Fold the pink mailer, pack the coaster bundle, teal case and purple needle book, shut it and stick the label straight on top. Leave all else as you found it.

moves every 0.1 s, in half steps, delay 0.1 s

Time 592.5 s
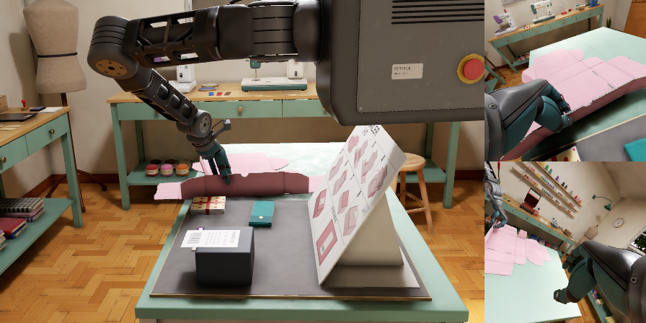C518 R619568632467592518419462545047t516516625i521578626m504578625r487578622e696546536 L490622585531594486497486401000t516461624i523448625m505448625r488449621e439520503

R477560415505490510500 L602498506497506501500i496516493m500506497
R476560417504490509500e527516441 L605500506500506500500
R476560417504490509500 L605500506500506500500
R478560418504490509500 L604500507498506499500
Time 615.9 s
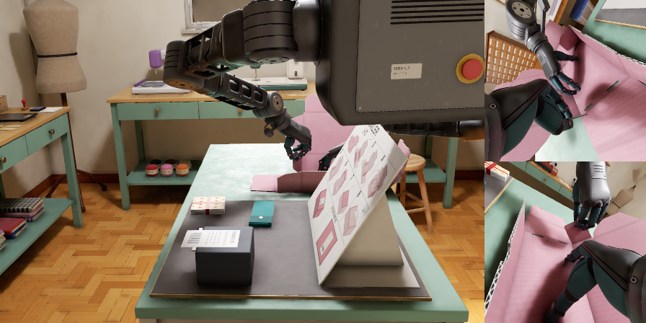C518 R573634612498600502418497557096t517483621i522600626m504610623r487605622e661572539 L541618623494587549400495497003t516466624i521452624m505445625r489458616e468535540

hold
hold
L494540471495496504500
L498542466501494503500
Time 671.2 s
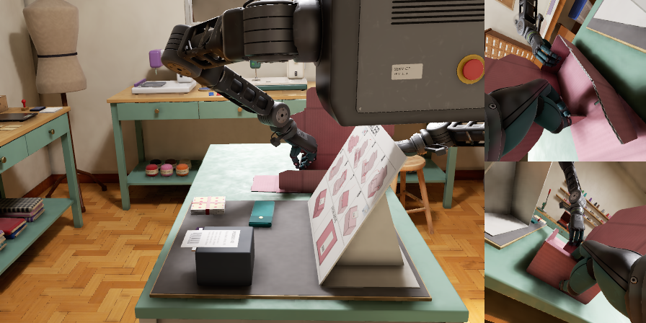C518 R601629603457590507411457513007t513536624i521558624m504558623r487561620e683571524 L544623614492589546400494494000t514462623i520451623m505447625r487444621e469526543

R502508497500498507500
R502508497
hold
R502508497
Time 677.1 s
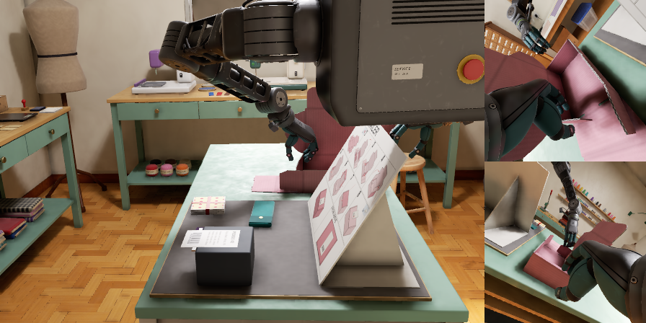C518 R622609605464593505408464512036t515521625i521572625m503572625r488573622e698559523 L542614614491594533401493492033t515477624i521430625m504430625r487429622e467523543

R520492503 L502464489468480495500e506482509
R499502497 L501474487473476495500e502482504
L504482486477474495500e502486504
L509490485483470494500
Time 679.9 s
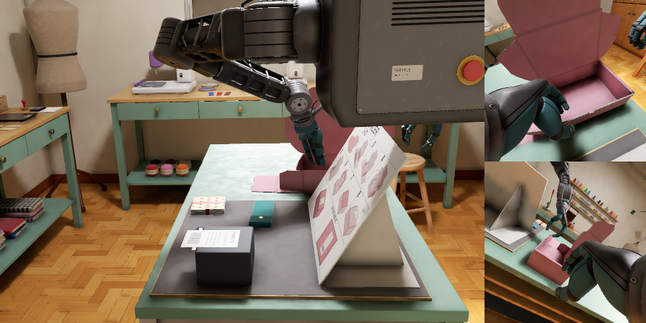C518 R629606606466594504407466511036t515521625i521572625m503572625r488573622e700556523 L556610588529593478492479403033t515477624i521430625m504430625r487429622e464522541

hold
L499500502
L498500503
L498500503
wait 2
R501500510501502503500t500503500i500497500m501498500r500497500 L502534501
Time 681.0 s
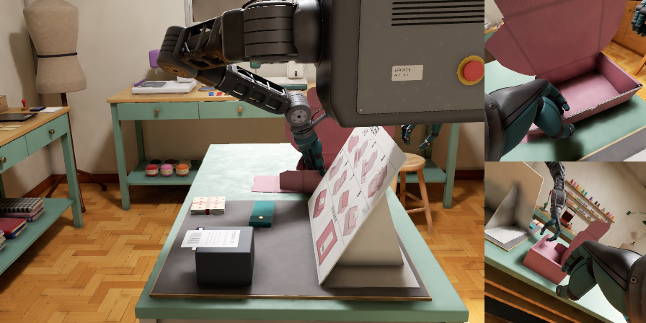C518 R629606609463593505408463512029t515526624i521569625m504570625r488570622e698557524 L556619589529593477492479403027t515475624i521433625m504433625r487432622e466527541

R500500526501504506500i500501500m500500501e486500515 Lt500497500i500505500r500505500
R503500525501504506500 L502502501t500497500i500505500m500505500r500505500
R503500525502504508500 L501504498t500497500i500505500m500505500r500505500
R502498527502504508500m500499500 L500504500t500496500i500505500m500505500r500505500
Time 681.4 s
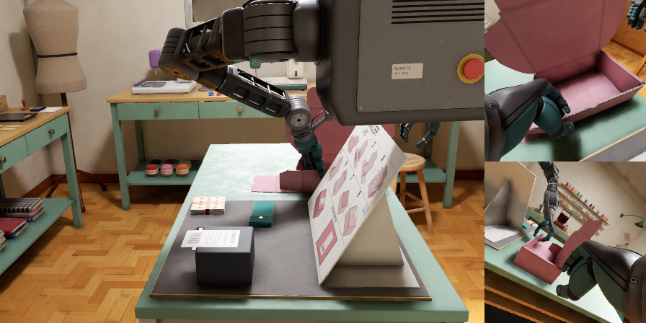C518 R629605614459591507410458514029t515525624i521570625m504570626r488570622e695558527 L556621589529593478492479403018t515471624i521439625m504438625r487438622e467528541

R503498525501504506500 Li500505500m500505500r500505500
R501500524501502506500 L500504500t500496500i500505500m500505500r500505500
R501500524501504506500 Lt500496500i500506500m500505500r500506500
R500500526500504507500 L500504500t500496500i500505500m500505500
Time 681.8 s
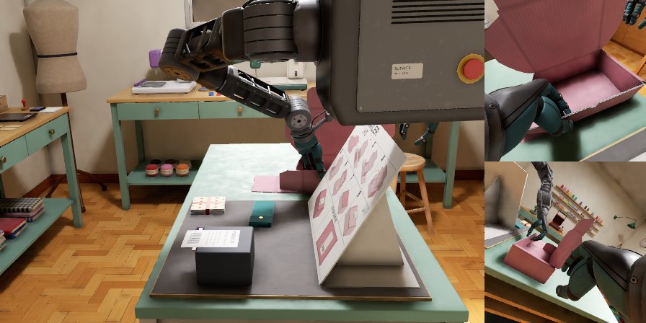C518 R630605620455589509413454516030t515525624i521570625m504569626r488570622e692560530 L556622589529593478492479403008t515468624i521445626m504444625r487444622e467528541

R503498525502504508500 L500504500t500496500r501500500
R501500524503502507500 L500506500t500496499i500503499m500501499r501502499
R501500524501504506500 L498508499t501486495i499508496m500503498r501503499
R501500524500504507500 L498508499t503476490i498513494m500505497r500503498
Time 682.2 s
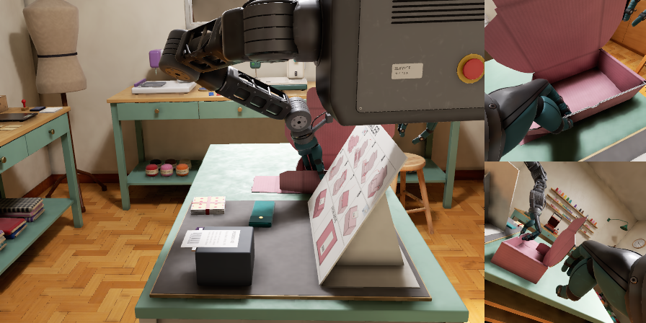C518 R630605625450586511416449517030t515525624i521570625m504569626r488570622e688561533 L556622589529593478492479403001t515465625i521449626m504448625r488447622e467529542

R503500523500504507500 L498508499t503473488i498514493m500507497r500503499
R501500514 L499508497i499514494
hold
hold
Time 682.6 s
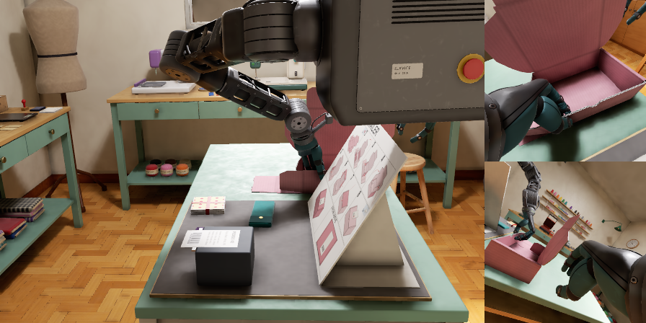C518 R630605630447584512418445519030t515525624i521570625m504569626r488570622e684561536 L556623589529593478492479402000t516463624i524452625m504449624r488449621e467529541

Lt502473488r501503499
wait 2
L500510496
L500514496i493514493
L500518496
hold
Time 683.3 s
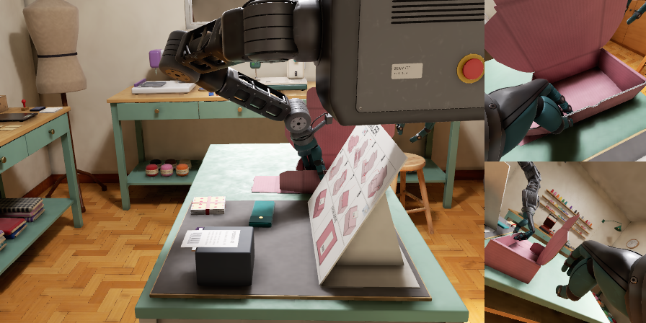C518 R629605630447584512418446519030t515525624i521570625m504569626r488570622e684561536 L556623589529593478492480402000t516464624i525452625m504450624r488449621e467530541

L500520493499500502500
hold
L498520492
L498520492
hold
L498520492
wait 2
R471500498500504500500 L498520492
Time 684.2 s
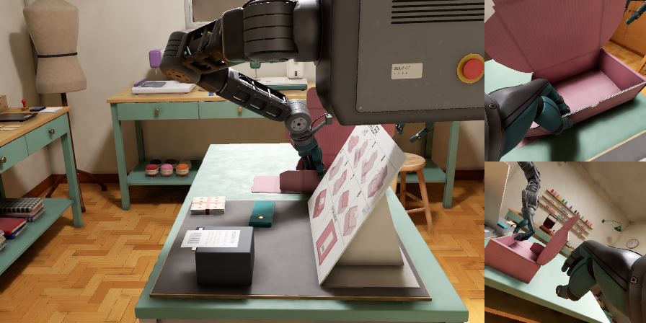C518 R629605630447584512418446519030t515525624i521570625m504569626r488570622e684561536 L556623590530593478492480402000t515464624i522453624m504451623r488450621e468530542

R442500499500508500500
R435502488500510500500e507514481
R452500475500512500500e522510469
R473500455500512500500e538508450 L498520492
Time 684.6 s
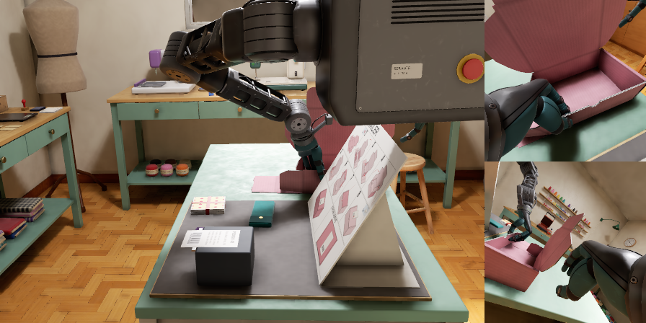C518 R620605630448584515419446523030t515525624i521570625m504569626r488570622e684563534 L556624590530593478491480402000t516465624i522453624m504451623r488450621e468530542

R486500439502512501500 L498522492
R489504434502512501500
R482508437500512500500i500499501
R470510446500520500500
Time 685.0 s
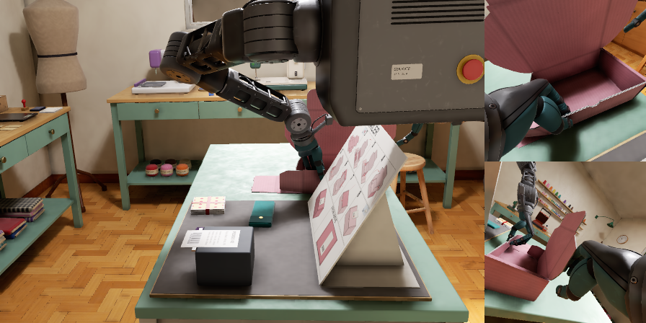C518 R616605619449584520422445530030t515525624i521570625m504569626r488570622e692564523 L557624590530593478492480402000t515465624i522453624m504451623r488450621e468530542

R460508454500528500500i501500501
R452504468498532499500
R454500483498534499500i502504501
R465498495500528500500
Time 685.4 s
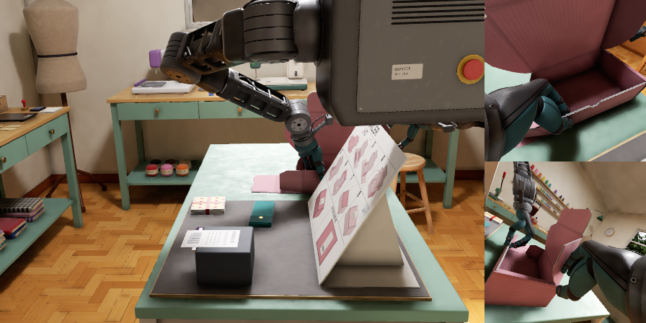C518 R610606611455584528428446544028t515525624i520566625m504569626r488570622e699562515 L557624590530593478492480402000t515465624i521454624m504452623r488451621e468530542

R476496497501520503500i502505500
R475494499501514503500i501505500e488518497
R474496500502514501500m500501500e472546480
R476496504500518500500i500504500e451576461 L497522489
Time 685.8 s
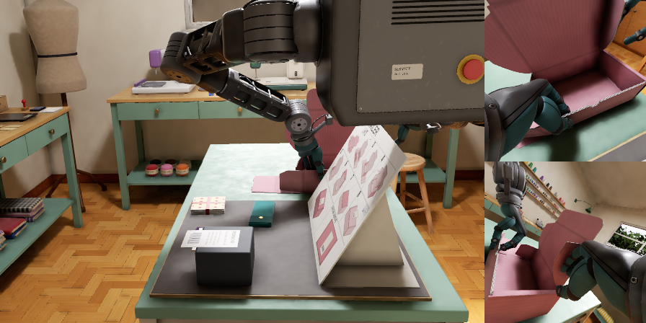C518 R604605611459584536437446555029t515525624i522568625m504568625r488570622e700559517 L557624590530593478492480402000t515465624i521453624m504452623r488451621e468530542

R477498507500528500500m500502500e419604441
R490500508500524500500
R513504506499504497500m500503500
R531504503499484497500
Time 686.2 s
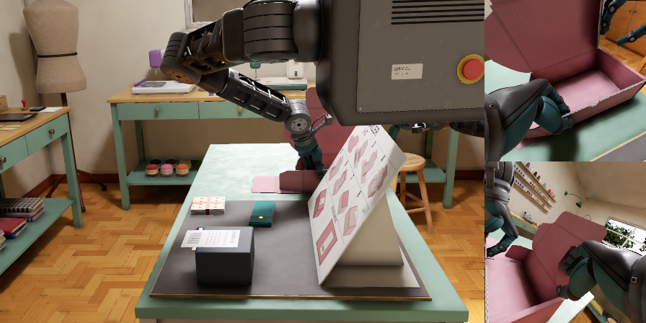C518 R600604612464583542446445564030t515525624i522571625m504568625r488570622e689575508 L556624590530593478492480402000t516465624i522453624m504452623r488451621e468530542

R532502501501480498500i500500501
R521502496500482500500m500499500 L497524489
R513502494499482502500e543412552
R528506501498490499500i499500500e531424540 L497522489
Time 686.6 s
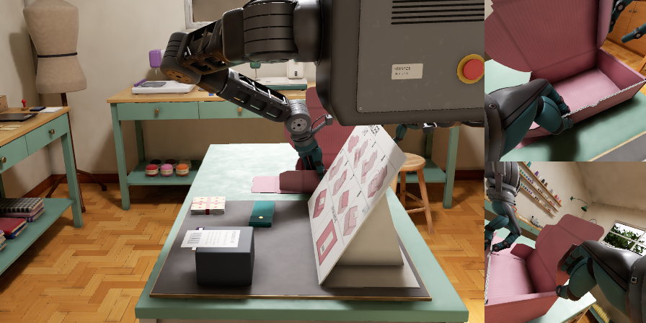C518 R605604612460583538439445557031t515525624i522571626m504570625r488570622e700560516 L557624590530593479492480402000t516465624i521453624m504452623r488451621e468530542

R534508502498492496500i499500500e516466512
R525504497498488499500e501508487
R513500494499484502500i500499499e493530477
R515498495499486502500e490530478 L497522489
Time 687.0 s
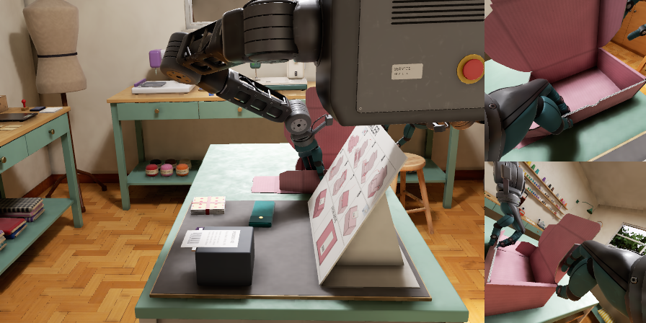C518 R610605612458584534434446552030t515525624i521570626m504569625r488570622e704552520 L557624590530593478492480402000t516465624i521453624m504452623r488451621e468530542

R512500496500492500500
hold
hold
hold
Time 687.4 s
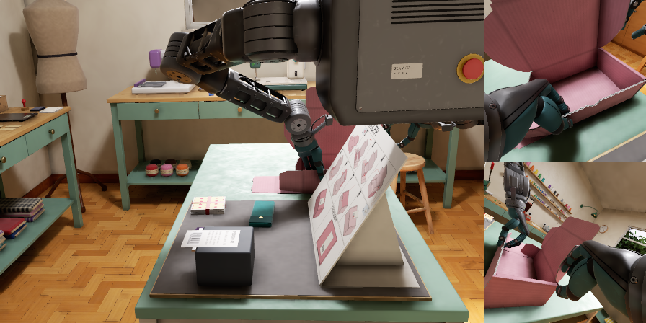C518 R612604612455584531431446547029t515525624i521569625m504569625r488570622e703556517 L557624590530593479492480402000t516465624i521453624m504452623r488451621e468530542

L497524489
Ri500500501
hold
R500502496
hold
L497522489
hold
L492522490
R510494480 L458516488
R519484462t500495500i500505499m500505500r500504500 L416510488
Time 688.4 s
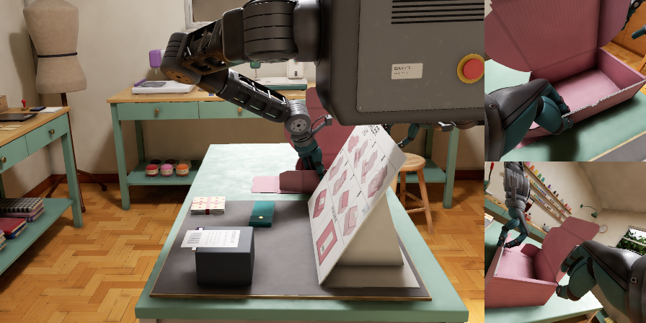C518 R612604611455584531431446547029t515525624i521569626m504569625r488570622e703556517 L556624590530593478491480402000t516465624i522453624m504452623r488451621e468530541

R523480451t500492500i500508499m500508500r500508500 L387510489e439474453
R519480453i500508500 L382510493e443474451
R519476462499498497500 L383510496499498502500e447476449
R514476469498496496500t500498500 L384510494e453476450
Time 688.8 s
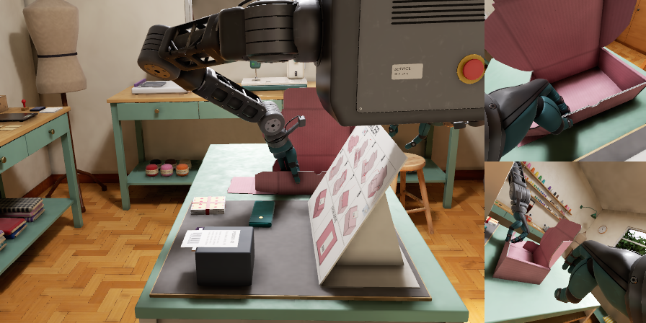C518 R617600602456584531431446548044t515518624i521577625m504577625r488577622e709551510 L535624589530593478492480402000t516465624i522453624m504451623r488450621e457526533

R507474476496494495500 L384510494e457482448
R502474482497494493500 L384510494e458492442
R494472494496492491500 L382510493e460502435
R486470503494490487500 L383510492499498502500e466496441
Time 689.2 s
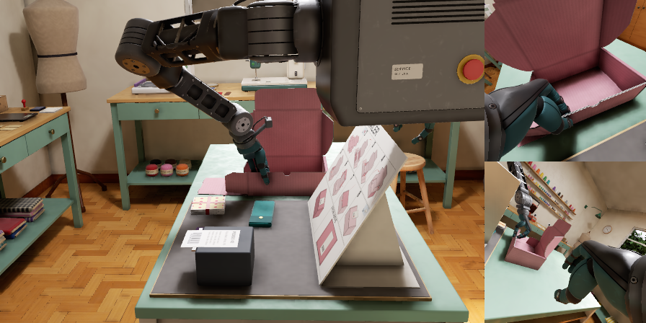C518 R619595598458586528427450546046t515517624i521578626m504577625r488578622e713543509 L513624588530593479492480402000t516465624i522453624m504451624r488450621e448522521

R481468512492490486500 L384510494e471498444
R480468514492490486500 L384510494i498512494m501505497r500502499e476504448
R480468514492488486500 L385510493497498501500
R481468516495488485500 L388510492t502477491i498510495m500504498
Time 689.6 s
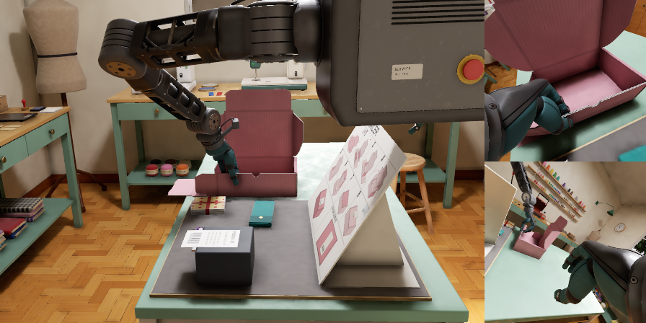C518 R615588600465592521419460542046t515517624i521578626m504577625r488578622e712539515 L490624588530593479493480402000t516465624i521453624m505451623r488450621e442521509

R478468517495488485500 L422510494t501491497i500504498m500501499r500501500
R477468514493490484500 Lt500501500i502500500m500499500r500499500
R479468515493490484500 Lt500503500i503498500m500497500r500496500
R481466516493488484500 L499510494t500505500i502495500m499495501r500495500
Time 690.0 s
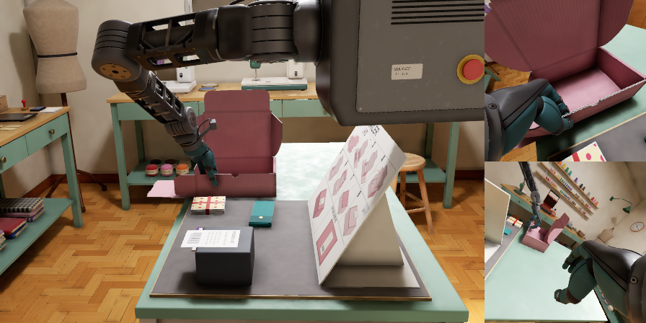C518 R611581603475596515412471537046t515517624i521578626m504577625r488578622e708540523 L478625587530593479494480402000t516466624i520452624m505450623r488450621e440522504

R479468515492488486500 Lt499514499i501480500m499483501r500484501
R479468515492488486500 L500502500t499512500i500479500m500485501r500487500
R479468515493488484500 L502502501t499505500i500484501m500486501
R478468517495488485500 L500498500i499494501r500493500
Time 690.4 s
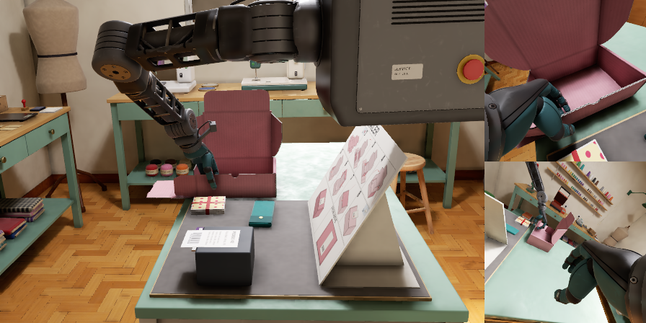C518 R607575606484598508406482530046t515517624i521578626m504577625r488578622e702540533 L478626586529593478494479402029t515478624i522433624m504435624r488436621e440522504

R478468517495490485500e466482547 L500470500m500497501
R479468515492490486500e463478548 L500436500
R479466515493490484500 L499414502i500501500
R477470514495488485500 L499416502
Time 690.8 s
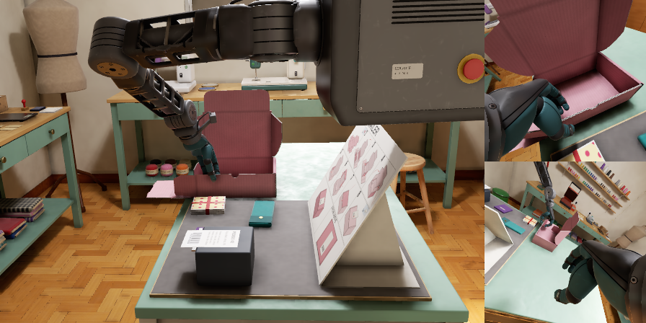C518 R603568609494600502403494523046t515517624i521578626m504577625r488578622e695536543 L478617586529593478494479402031t515476624i521430626m504431625r488430621e439520501

R485480509496492491500 L500444500
hold
hold
hold
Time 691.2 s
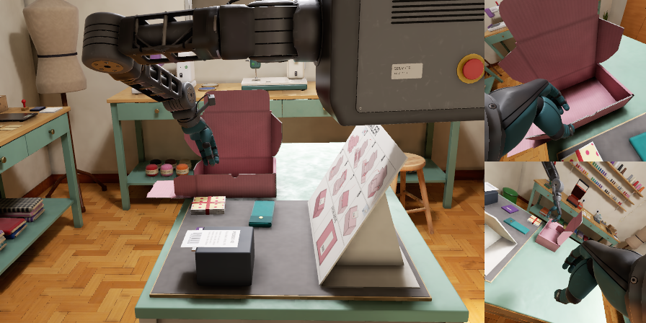C518 R601564610500600500402500518046t515517624i521578626m504577625r488578622e689534549 L478608586529593478494479402030t515476624i521431625m504431625r488430621e437517496

L500500500
hold
R501500503
R500500504
hold
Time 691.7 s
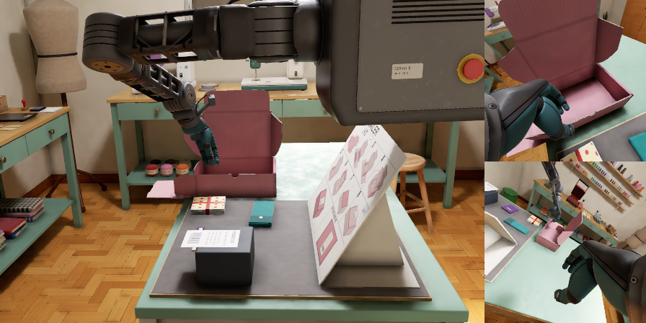C518 R601565610500600500402500518046t515517624i521578626m504577625r488578622e689534549 L478608586529593478494479402030t515476624i521431625m504431625r488430621e437517496

hold
hold
B500501500
B501506498
B502513495
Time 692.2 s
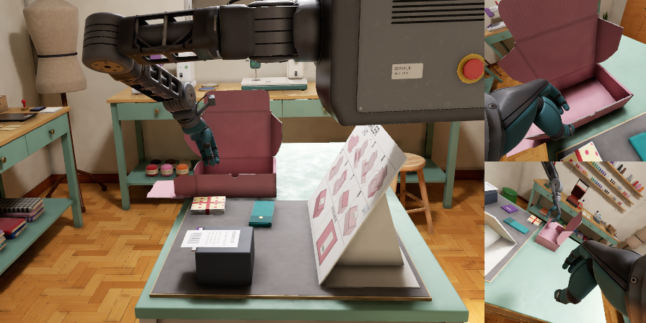C518 R601564611500600500402500518046t515517624i521578626m504577625r488578622e688534549 L478608586529593478494479402030t515476624i521431625m504431625r488430621e437517496

B502521491
B502528489
B503535486
B504542484
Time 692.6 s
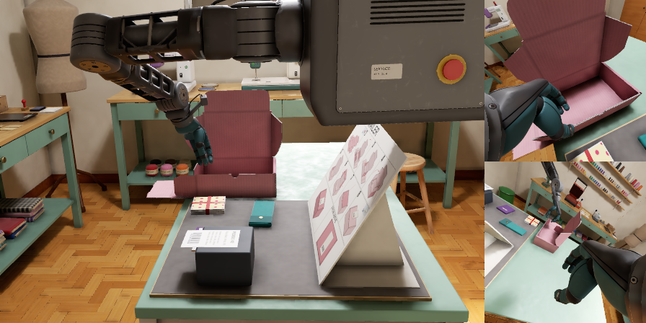C518 R595565610500600500402500521046t515517624i521578626m504577625r488578622e682534547 L472608589529593477491479403030t515476624i521431625m504431625r488430621e430517499

B504548481
B503554479
B503559477
B502564475
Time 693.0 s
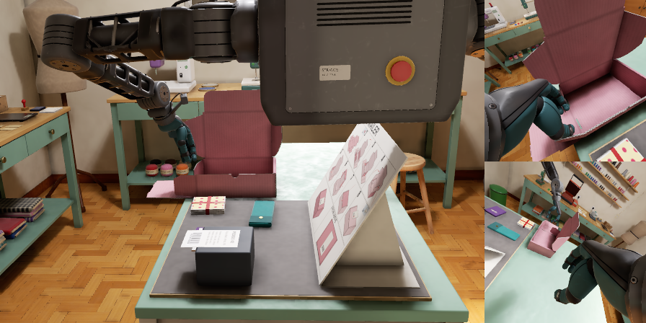C518 R582565610500600500404500526046t515517624i521578626m504577625r488578622e667534542 L458608596528593476486479403030t515476624i521431625m504431625r488430621e412517508

B501568474
B500571473
B498573472
B497574471
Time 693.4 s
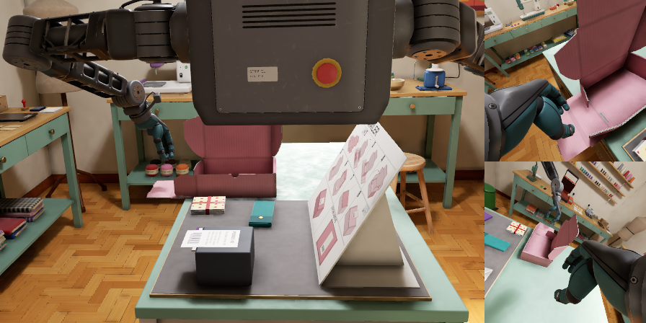C518 R564565608500600500406500534046t515517624i521578626m504577625r488578622e644534534 L438608604526593474478479405030t515476624i521431625m504431625r488430621e387517519

B496575470
B494575470
B491574471
B490572472
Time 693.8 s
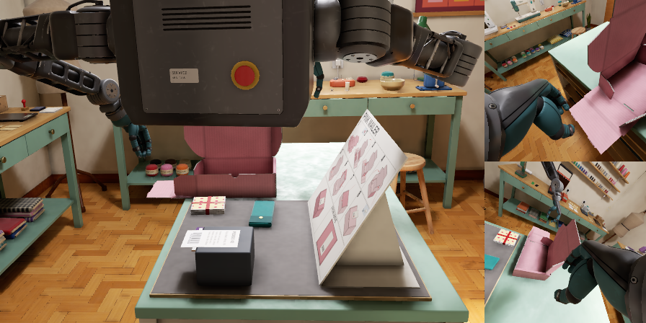C518 R544564606500600500409500542046t515517624i521578626m504577625r488578622e617534525 L418608612523593472470479407030t515476624i521431625m504431625r488430621e360517532

B490570473
B489566474
R502500501 B488562476
B488557478
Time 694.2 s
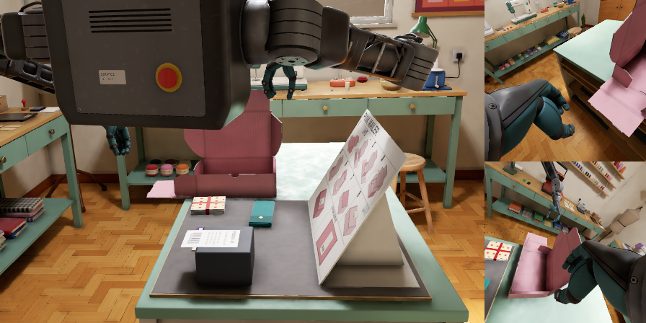C518 R524564603500600500413500549046t515517624i521578626m504577625r488578622e591534517 L400608618521593470463479409030t515476624i521431625m504431625r488430621e336517544

B488551479
B489545481
B490539484
B491533487
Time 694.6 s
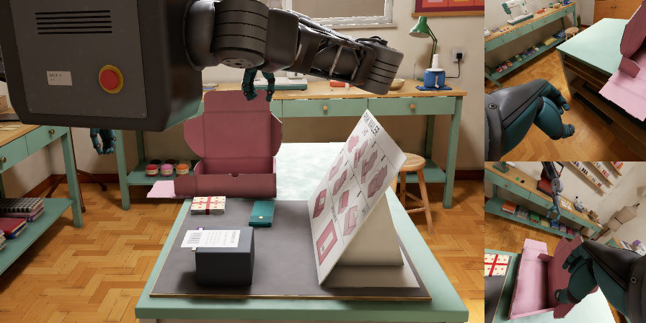C518 R510565599500600500416500554046t515517624i521578626m504577625r488578622e571534510 L387608622519593469458479412030t515476624i521431625m504431625r488430621e318517553

B493526490
B495518492
B496511495
hold
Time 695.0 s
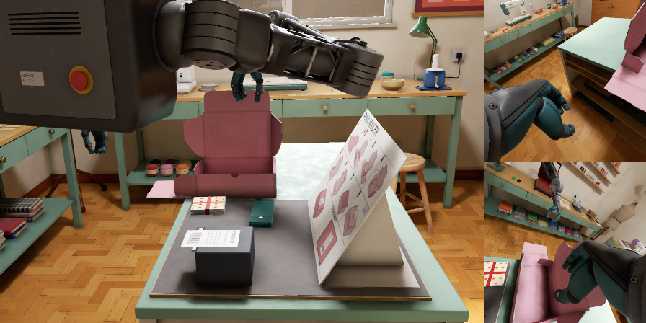C518 R503565598500600500417500556046t515517624i521578626m504577625r488578622e560534506 L381608624518593468455479413030t515476624i521431625m504431625r488430621e308517557

hold
hold
hold
hold
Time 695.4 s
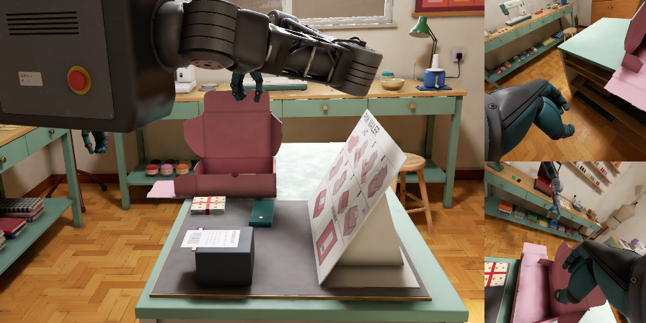C518 R504565598500600500417500556046t515517624i521578626m504577625r488578622e559534506 L381608624518593468455479413030t515476624i521431625m504431625r488430621e307517558

hold
hold
hold
Le497508493
hold
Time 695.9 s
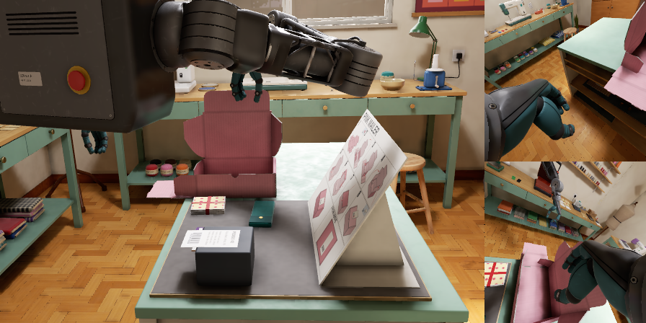C518 R503565598500600500417500556046t515517624i521578626m504577625r488578622e559534506 L381608624518593468455479413030t515476624i521431625m504431625r488430621e307517558

Le496518491
hold
Le496518491
hold
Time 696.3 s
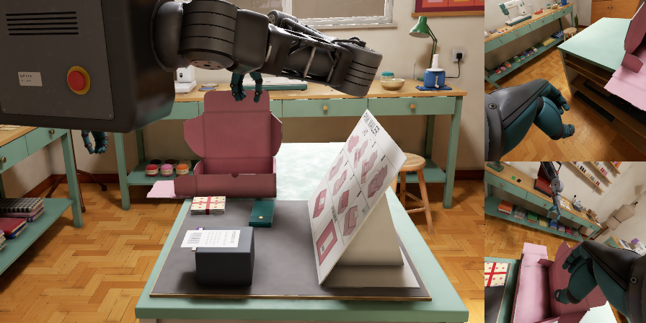C518 R503565598500600500417500556046t515517624i521578626m504577625r488578622e559534506 L381608624518593468455479413030t515476624i521431625m504431625r488430621e307520556

Le496518491
hold
Le496516491
Le498518492
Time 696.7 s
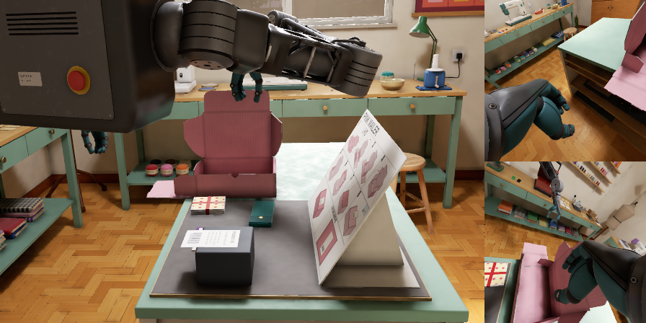C518 R503565598500600500417500556046t515517624i521578626m504577625r488578622e559534506 L381608624518593468455479413030t515476624i521431625m504431625r488430621e306523555

Le498520492
Le498520492
Le498518492
Le499522490
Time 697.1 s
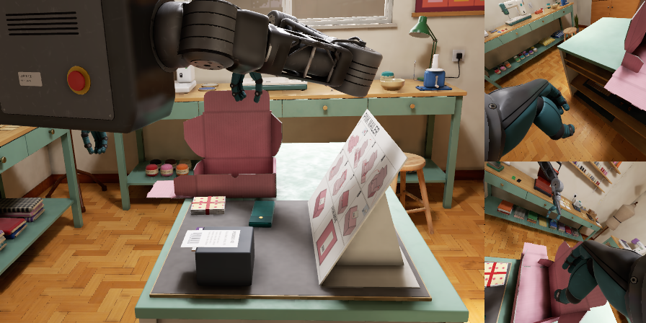C518 R503565598500600500417500556046t515517624i521578626m504577625r488578622e559534506 L381608624518593468455479413030t515476624i521431625m504431625r488430621e306527553

Le499522490
Le501524491
Le500526488
Le501530487
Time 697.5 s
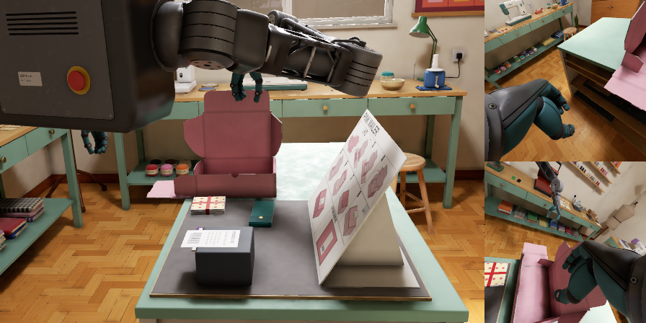C518 R503565598500600500417500556046t515517624i521578626m504577625r488578622e559534506 L381608624518593468455479413030t515476624i521431625m504431625r488430621e306532551

Le502534485
Le505540484
Le508546484
Le512550481
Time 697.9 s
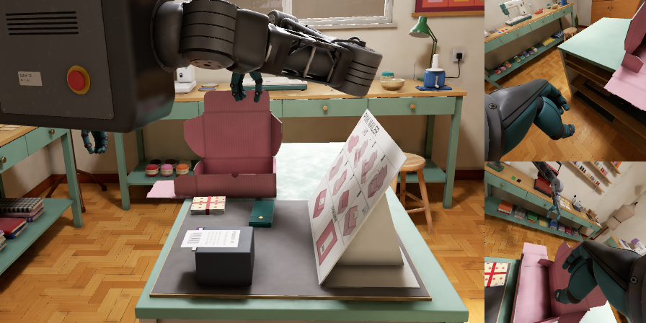C518 R503565598500600500417500556046t515517624i521578626m504577625r488578622e559534506 L381608624519593468455479413030t515476624i521431625m504431625r488430621e306539548

L501500498e515556479
Le521560478
Le526566476
Le532566478
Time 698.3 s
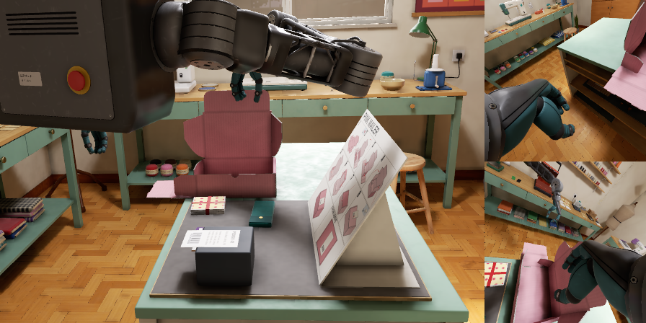C518 R503565598500600500417500556046t515517624i521578626m504577625r488578622e559534506 L381608624518593468455479413030t515476624i521431625m504431625r488430621e309550544

L500502500e527548483
Le513522494
hold
hold
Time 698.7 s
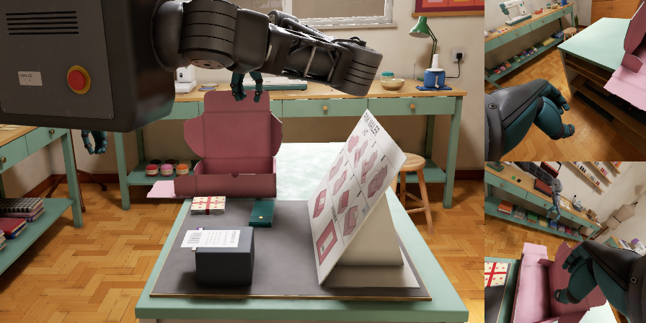C518 R503565598500600500417500556046t515517624i521578626m504577625r488578622e559534506 L381608624519593468455479413030t515476624i521431625m504431625r488430621e314560541

hold
R499534502 L533498480509510494500t500503500i500496500m500496500r499496500
R500568504 L565498460519518488500t500507500i500492500m500492500r499492500
R499588502 L580500446523522486500
